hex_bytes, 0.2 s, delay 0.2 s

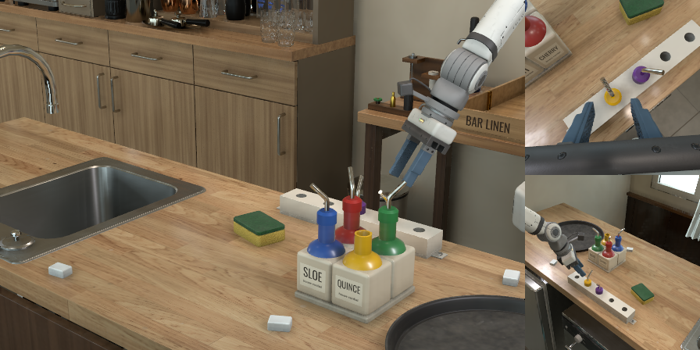R 262 562 1561, -49 86 -13, -27 0 96, 47. Base. Camera 693, 0 34 94, 100 1 0

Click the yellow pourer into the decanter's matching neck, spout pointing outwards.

7BC7FB94E800800800927800800800
